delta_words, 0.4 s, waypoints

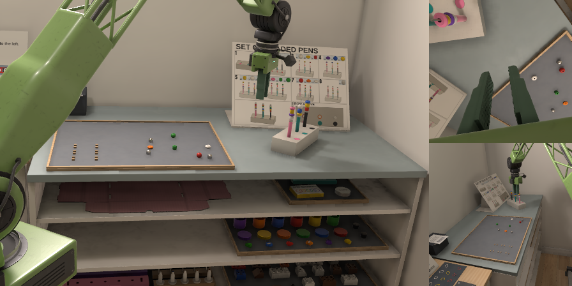R 170 413 1496, 0 100 0, -39 0 -92, 24. Base. Camera 579, 3 35 94, 100 -8 0

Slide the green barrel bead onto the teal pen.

R left 137 down 64 near 30 cw 1 B500500500
